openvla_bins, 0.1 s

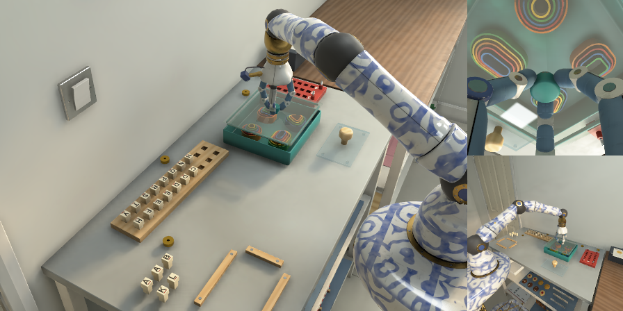R 116 -140 1384, 0 77 63, 24 -61 75, 22, tips 0 -18 146, 16 9 146, -18 11 146. Base. Camera 864, 2 -77 -64

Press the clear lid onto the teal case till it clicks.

128 131 130 128 128 128 13 128 128 128 128 128 128 128 128 128 128 128 128
